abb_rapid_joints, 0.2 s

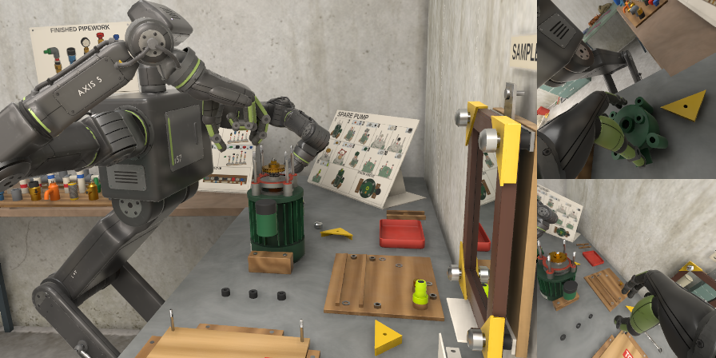R joints 118 84 -82 115 118 -75 6, 373 -282 345, 1 25 -97, 81 56 15, 43, tips 15 18 124, 24 75 125, 6 76 126, -10 40 66, -22 40 60. L joints 73 69 -86 122 114 -93 -106, 252 259 57, 0 0 -100, 93 37 0, 96, tips 15 12 123, 24 -105 125, 6 -105 125, -10 -40 66, -21 -39 60. Torso joints 323. Base. Camera 724 -1034 487, -36 90 -25, 93 36 -5
T_ROB_R: MoveAbsJ [118.2,84.3,-81.8,114.9,118.0,-74.6,6.3], vmax, fine, tool0;
T_ROB_R: g_MoveTo 42.6;
T_ROB_R: Set_thumb [15.0,18.1,124.3];
T_ROB_R: Set_index [23.8,75.4,125.4];
T_ROB_R: Set_middle [5.9,75.9,125.6];
T_ROB_R: Set_ring [-9.9,40.0,65.9];
T_ROB_R: Set_little [-21.8,39.5,59.6];
T_ROB_L: MoveAbsJ [72.9,68.8,-86.5,122.3,113.7,-92.5,-105.7], vmax, fine, tool0;
T_ROB_L: g_MoveTo 96.0;
T_ROB_L: Set_thumb [15.0,11.6,122.9];
T_ROB_L: Set_index [24.0,-104.7,124.7];
T_ROB_L: Set_middle [6.3,-105.2,125.4];
T_ROB_L: Set_ring [-9.6,-40.3,66.0];
T_ROB_L: Set_little [-21.0,-38.6,59.6];
Set_torso [323.2];
Set_base [0.0,0.0,0.0];

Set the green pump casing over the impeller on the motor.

T_ROB_R: g_MoveTo 42.4;
T_ROB_R: Set_thumb [15.3,17.7,124.2];
T_ROB_R: Set_index [23.8,75.3,125.3];
T_ROB_R: Set_ring [-9.9,39.9,65.9];
T_ROB_R: Set_little [-21.7,39.6,59.7];
T_ROB_L: MoveAbsJ [73.0,68.8,-86.4,122.3,113.8,-92.6,-105.7], vmax, fine, tool0;
T_ROB_L: g_MoveTo 94.2;
T_ROB_L: Set_thumb [15.0,3.6,124.9];
T_ROB_L: Set_index [24.0,-98.7,125.7];
T_ROB_L: Set_middle [6.3,-100.2,125.4];
T_ROB_L: Set_ring [-9.6,-40.4,65.3];
T_ROB_L: Set_little [-21.5,-39.4,59.3];
Set_base [0.1,0.1,0.0];
